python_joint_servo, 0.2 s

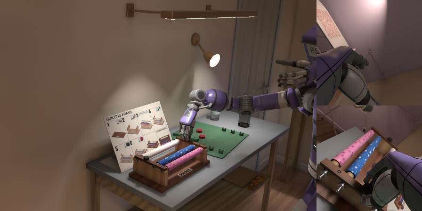R joints 74 33 -39 62 74 -77 -38, 608 -213 123, 0 0 -100, 62 78 0, 24, tips 15 27 124, 24 66 126, 6 66 125, -10 40 66. L joints 34 123 24 132 -112 69 1, 407 301 590, 96 -27 0, -26 -93 28, 96, tips 15 12 123, 21 -106 124, 4 -106 125, -13 -107 122. Torso joints 516. Base. Camera 917 1402 805, -9 -95 -30, -100 8 4
right.servo_j([1.299, 0.568, -0.675, 1.088, 1.289, -1.338, -0.659])
right.gripper.move(0.024)
right.move_thumb(0.015, 0.027, 0.124)
right.move_index(0.024, 0.066, 0.126)
right.move_middle(0.006, 0.066, 0.125)
right.move_ring(-0.010, 0.040, 0.066)
left.servo_j([0.587, 2.151, 0.411, 2.307, -1.957, 1.207, 0.017])
left.gripper.move(0.096)
left.move_thumb(0.015, 0.012, 0.123)
left.move_index(0.021, -0.106, 0.124)
left.move_middle(0.004, -0.106, 0.125)
left.move_ring(-0.013, -0.107, 0.122)
torso.move(0.516)
base.move(0.000, 0.000, 0.000)

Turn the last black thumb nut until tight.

right.servo_j([1.331, 0.542, -0.674, 1.003, 1.332, -1.376, -0.795])
right.gripper.move(0.018)
right.move_thumb(0.015, 0.031, 0.123)
right.move_index(0.023, 0.063, 0.125)
right.move_middle(0.006, 0.064, 0.124)
left.servo_j([0.588, 2.151, 0.412, 2.307, -1.956, 1.207, 0.017])
